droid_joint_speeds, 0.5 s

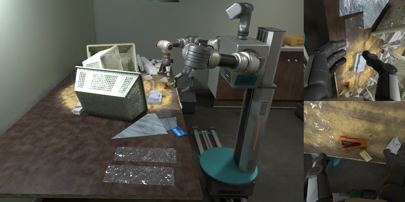R joints 77 63 -77 104 -95 93 -64, 493 -342 854, 0 0 -100, 25 -97 0, 126, tips 0 -76 145, 23 100 131, 0 74 147, -23 100 131. L joints 104 32 -96 132 -108 88 101, 428 114 921, 47 0 -88, 88 0 47, 36, tips 0 27 144, 23 -26 147, 0 -26 147, -23 -26 147. Torso joints 596. Base. Camera 586 1458 1429, 1 -91 -41, -100 -1 1

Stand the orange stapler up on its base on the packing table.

[0.00, -0.19, -0.08, -0.27, 0.07, 0.24, -0.08, 0.00, 0.000, 0.000, 0.000, 0.000, 0.000, 0.000, 0.000, 0.000, 0.000, 0.000, 0.000, 0.000, 0.00, 0.00, 0.00, 0.00, 0.00, 0.00, 0.00, 0.71, 0.000, 0.000, 0.000, 0.000, 0.000, 0.000, 0.000, 0.000, 0.000, 0.000, 0.000, 0.000, 0.000, 0.000, 0.000, 0.000]
